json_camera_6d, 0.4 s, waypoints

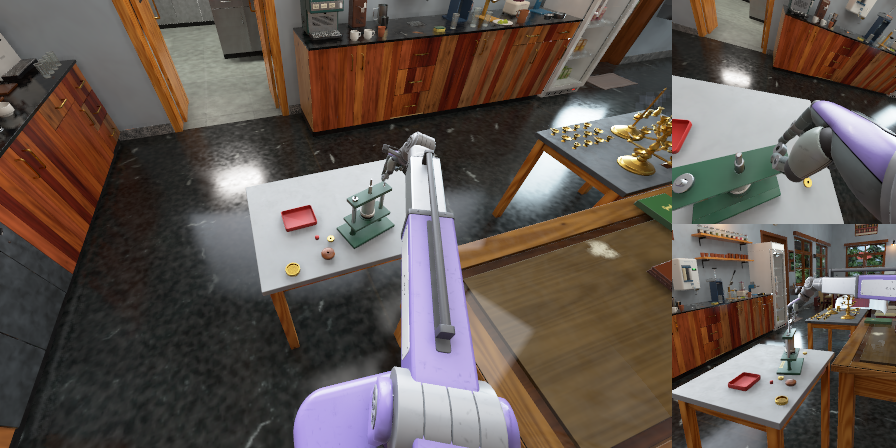R 178 -179 1023, -32 65 69, 10 -70 71, 0, tips 15 33 122, 16 63 122, 7 33 70, -8 29 64, -17 31 56. Base. Head -12 49. Camera 920, 0 -66 -75
{"arm": {"position": [0.178, -0.179, 1.023], "rotation": [-0.941, -0.295, -0.164, 0.096, -0.700, 0.708], "gripper": 0.000, "thumb": [0.015, 0.033, 0.122], "index": [0.016, 0.063, 0.122], "middle": [0.007, 0.033, 0.070], "ring": [-0.008, 0.029, 0.064], "little": [-0.017, 0.031, 0.056]}, "base": [0.000, 0.000, 0.000], "head": [-0.213, 0.855]}

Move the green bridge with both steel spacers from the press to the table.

{"arm": {"position": [0.182, -0.179, 1.025], "rotation": [-0.808, -0.430, -0.404, 0.006, -0.691, 0.723], "gripper": 0.000, "thumb": [0.016, 0.045, 0.118], "index": [0.017, 0.052, 0.120], "middle": [0.007, 0.033, 0.070], "ring": [-0.008, 0.029, 0.063], "little": [-0.016, 0.031, 0.057]}, "base": [0.000, 0.000, 0.000], "head": [-0.213, 0.854]}
